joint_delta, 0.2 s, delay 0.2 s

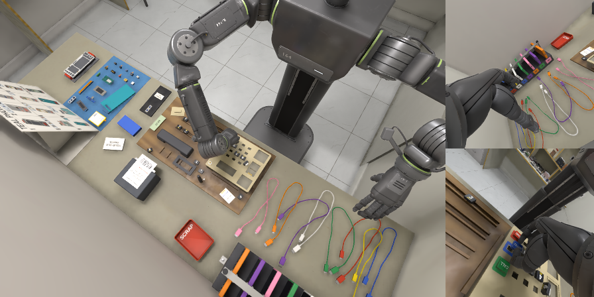R joints 93 19 -125 81 130 -81 -134, 428 -103 884, 0 0 -100, -100 -2 0, 6, tips 15 25 90, 15 49 92, 6 38 54, -8 35 49, -18 35 44. L joints 133 89 -112 131 79 -77 43, 423 333 1130, 0 0 -100, -100 0 0, 81, tips 13 10 103, 18 -89 104, 3 -90 105, -11 -90 102, -24 -88 86. Torso joints 753. Base. Camera 711 111 1738, -28 -23 -93, -58 81 -3

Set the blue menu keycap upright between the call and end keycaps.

R492498498495496504501494t501504498i501497498m500500500r500499501l500500500 B500500500
